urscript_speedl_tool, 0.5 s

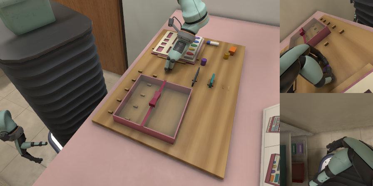R -427 704 312, 88 47 -3, -44 80 -41, 81, tips 13 -10 103, 18 89 104, 3 90 105. L 100 442 529, -16 98 9, 44 -1 90, 1, tips 15 -29 90, 16 -48 91, 6 -37 53. Base. Camera 1255, -2 74 67, 100 2 0

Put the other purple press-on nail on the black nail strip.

speedl(in_tool([0.000, -0.001, 0.000, 0.00, 0.00, 0.00]), a=5) # right
rq_move(0) # right
set_thumb([0.000, 0.000, 0.000]) # right
set_index([0.000, 0.000, 0.000]) # right
set_middle([0.000, 0.000, 0.000]) # right
speedl(in_tool([0.001, 0.000, -0.008, 0.00, 0.00, 0.00]), a=5) # left
rq_move(254) # left
set_thumb([-0.001, 0.009, 0.004]) # left
set_index([-0.002, -0.006, 0.003]) # left
set_middle([0.000, 0.000, 0.002]) # left
set_base([0.000, 0.000, 0.000])
